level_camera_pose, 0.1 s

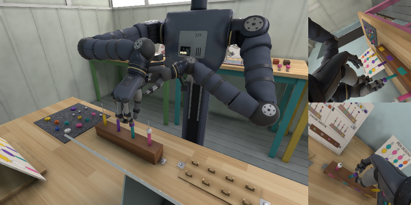R -80 283 447, 0 100 -1, -56 -1 -83, 17, tips 14 28 125, 24 58 126, 6 62 126, -10 43 57, -22 41 51. L -52 239 561, -54 26 -80, 83 0 -56, 28, tips 15 -25 124, 24 -69 126, 6 -68 125, -10 -40 66, -21 -39 60. Base. Camera 407, -1 46 89, 100 3 0
R480571362500600499444499417017t500500500i500500500m500500500r500500500l500500500 L487560390446526420583500444028t500500500i500500500m500500500r500500500l500500500 B500500500

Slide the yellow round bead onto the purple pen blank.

R477563364500600499444499417031t501495500i500511500m500508500r500498506l500498506
